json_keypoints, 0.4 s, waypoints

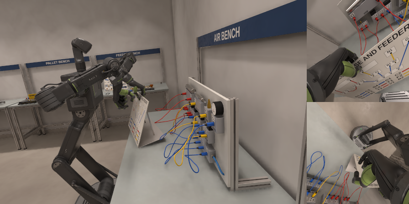R 375 -364 321, 67 28 -69, -73 12 -67, 15, tips 17 26 107, 17 68 108, 6 44 74, -10 40 66, -21 39 60. L 396 -13 263, -2 0 -100, -98 -19 2, 0, tips 16 -42 123, 23 -55 123, 3 -53 125, -13 -54 121, -27 -63 108. Base. Camera 499 -1271 554, -1 97 -25, 99 -2 -11
{"right": {"points": [294.2, -397.4, 403.0, 387.6, -366.1, 332.3, 362.3, -362.1, 309.1], "thumb": [17.2, 26.2, 106.5], "index": [17.2, 67.8, 107.7], "middle": [6.4, 43.5, 74.4], "ring": [-9.5, 40.1, 65.9], "little": [-21.2, 39.1, 59.7]}, "left": {"points": [399.3, -13.5, 382.8, 386.5, -15.2, 263.0, 406.2, -11.3, 262.6], "thumb": [15.8, -42.1, 122.7], "index": [22.7, -54.9, 123.5], "middle": [3.4, -53.4, 125.2], "ring": [-12.8, -54.1, 121.5], "little": [-27.3, -62.9, 108.4]}, "base": [0.0, 0.0, 0.000]}

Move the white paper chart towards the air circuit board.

{"right": {"points": [294.4, -397.3, 403.1, 387.8, -366.0, 332.4, 362.3, -362.0, 309.0], "thumb": [17.1, 26.0, 106.7], "index": [17.4, 67.9, 107.8], "middle": [6.4, 43.6, 74.5], "ring": [-9.6, 40.0, 65.9], "little": [-20.9, 39.1, 59.8]}, "left": {"points": [371.7, -19.8, 422.0, 358.9, -21.2, 302.3, 378.5, -17.3, 301.8], "thumb": [20.1, -74.3, 104.0], "index": [19.7, -37.1, 115.5], "middle": [4.5, -39.4, 117.8], "ring": [-12.0, -48.5, 119.0], "little": [-27.3, -63.6, 108.4]}, "base": [0.1, 0.1, 0.000]}
